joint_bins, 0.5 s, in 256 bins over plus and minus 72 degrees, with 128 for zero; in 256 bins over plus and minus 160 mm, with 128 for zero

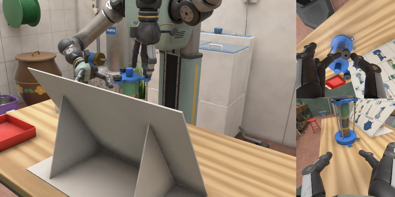R joints 35 38 -53 117 -43 -1 140, 433 93 95, 6 94 -35, 100 -6 0, 70, tips 0 -45 145, 23 101 130, 0 43 147, -23 102 129. L joints -20 127 28 127 -70 29 33, 408 339 213, 0 0 -100, 42 91 0, 23, tips 0 22 144, 23 -79 144, 0 -19 146, -23 -80 145. Torso joints 648. Camera 969 977 438, -62 -70 -35, -75 66 2

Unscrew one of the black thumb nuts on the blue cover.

128 128 128 128 128 128 128 142 128 128 128 128 128 128 128 128 128 128 128 128 130 130 126 128 131 129 74 59 128 130 128 128 128 128 128 125 128 128 128 128 127
